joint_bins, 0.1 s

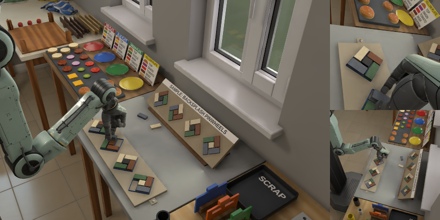R joints -9 -5 124 12 -100 -30, 424 102 39, -19 -18 -97, 71 66 -26, 7, tips 20 37 148, 21 73 150, 8 53 82, -13 49 72. Torso joints 704. Base. Camera 51 -879 930, 44 67 -60, 84 -53 1

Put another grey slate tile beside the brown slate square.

128 128 128 128 129 128 0 128 128 128 128 128 128 128 128 128 128 128 128 128 128 128 128
